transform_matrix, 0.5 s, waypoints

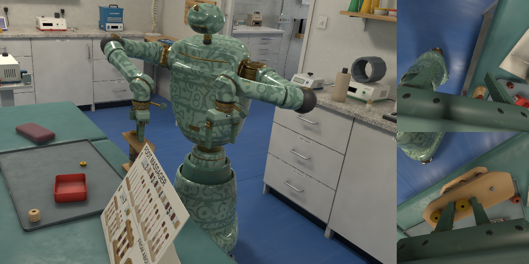R 497 -35 874, 0 -1 -100, 63 78 0, 35. L 468 308 947, 0 0 -100, 92 -39 0, 95. Base. Camera 1546 873 1463, -79 -48 -37, -55 83 8
right matrix: -0.777 0.629 0.005 0.497 0.629 0.777 -0.008 -0.035 -0.009 -0.004 -1.000 0.874; gripper: 0.035
left matrix: 0.389 0.921 -0.002 0.468 0.921 -0.390 -0.001 0.308 -0.002 -0.002 -1.000 0.947; gripper: 0.095
base: 0.000 0.000 0.000

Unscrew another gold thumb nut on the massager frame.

right matrix: -0.848 0.530 0.005 0.497 0.530 0.848 -0.008 -0.035 -0.009 -0.004 -1.000 0.873; gripper: 0.020
left matrix: 0.389 0.921 -0.004 0.468 0.921 -0.389 -0.001 0.308 -0.003 -0.004 -1.000 0.947
